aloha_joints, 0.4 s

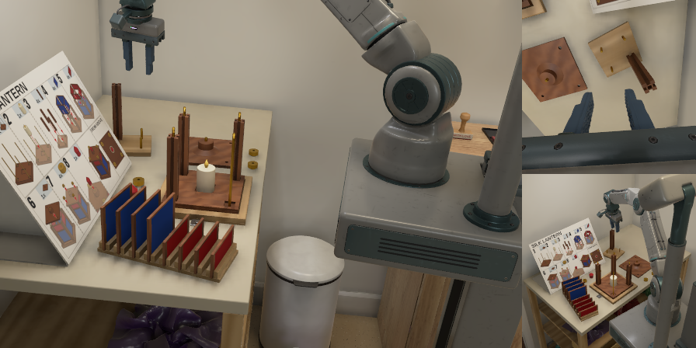R joints 24 48 16 68 -24 62 -92, 688 -208 221, 6 -18 -98, 100 -1 6, 40. Torso joints 549. Base. Camera 171 1045 619, 14 -89 -44, -98 -20 8
[0.419, 0.834, 0.282, 1.182, -0.423, 1.080, -1.598, 0.36, 0.549, 0.000, 0.000, 0.000]

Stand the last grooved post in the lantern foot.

[0.375, 1.102, 0.320, 0.732, -0.522, 1.221, -2.005, 0.39, 0.549, 0.000, 0.000, 0.000]
